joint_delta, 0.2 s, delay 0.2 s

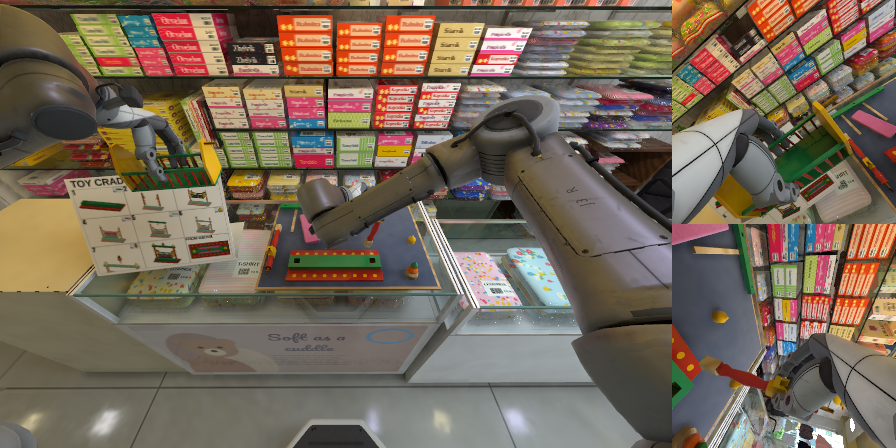R joints 97 29 -105 110 56 -114 83, 627 -121 1063, -1 -82 -58, 100 -3 2, 13, tips 16 34 134, 25 63 136, 7 64 135, -11 46 60. L joints 52 80 -23 128 73 -94 60, 576 361 1235, -1 0 -100, -100 -10 1, 50, tips 13 -17 134, 26 -87 135, 7 -81 135, -11 -47 60. Torso joints 776. Base. Head 0 43. Camera 139 2 1480, 73 0 -68, 0 -100 0

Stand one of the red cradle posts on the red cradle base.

R581386385495640481562487t500516495i498491497m499492497r500499501 L503499499500500498501485t495485497i500510499m500501500r500500500 B500500500 E501500
